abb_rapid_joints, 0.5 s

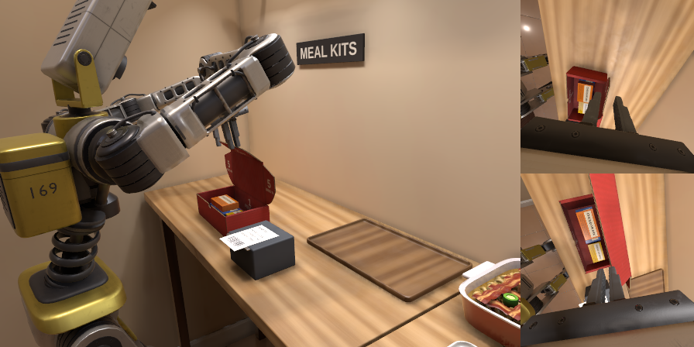R joints 119 15 -96 98 -73 87 3, 411 -3 1109, 18 -1 -98, 96 -21 18, 8. L joints 92 40 -74 78 98 -101 -61, 513 200 1072, -2 -21 -98, 98 -20 2, 24. Torso joints 422. Base. Camera -172 -828 1311, 60 75 -28, 76 -64 -7
T_ROB_R: MoveAbsJ [118.7,15.5,-96.3,97.6,-72.8,87.1,3.0], vmax, fine, tool0;
T_ROB_R: g_MoveTo 8.0;
T_ROB_L: MoveAbsJ [92.1,39.7,-73.8,78.2,98.5,-101.0,-60.9], vmax, fine, tool0;
T_ROB_L: g_MoveTo 23.6;
Set_torso [421.6];
Set_base [0.0,0.0,0.0];

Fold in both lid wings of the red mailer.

T_ROB_R: MoveAbsJ [113.5,36.5,-93.5,101.6,-69.3,87.3,-11.8], vmax, fine, tool0;
T_ROB_R: g_MoveTo 23.9;
T_ROB_L: MoveAbsJ [92.1,39.8,-73.8,78.2,98.4,-100.9,-61.0], vmax, fine, tool0;
Set_base [-0.1,-0.1,0.0];
